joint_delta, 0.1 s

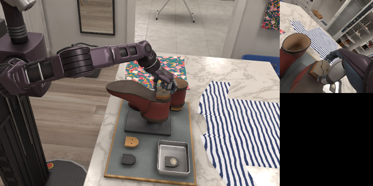R joints 119 14 -120 80 -93 57 -112, 613 -6 1111, 0 0 -100, 100 1 0, 48, tips 13 10 105, 21 70 106, 4 70 105, -8 33 52, -17 33 47. Torso joints 694. Base. Camera 585 -879 1752, -6 79 -61, 99 11 4

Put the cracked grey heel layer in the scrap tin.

R502500501500502502499486t502525495i498486499m500486497r500500499l500500498
